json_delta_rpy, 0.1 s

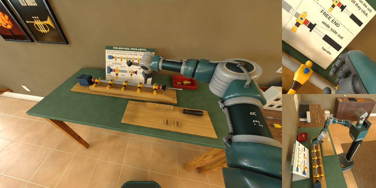R 685 -39 126, 0 0 -100, 99 -17 0, 12, tips 17 27 107, 17 66 108, 6 43 74, -10 41 66, -22 40 59. Base. Head 0 44. Camera 136 -3 529, 72 0 -70, 0 -100 0

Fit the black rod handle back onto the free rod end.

{"arm": {"position": {"x": -1.6, "y": -1.8, "z": -0.9}, "little": {"little_x": 0.9, "little_y": -1.0, "little_z": 0.9}}}
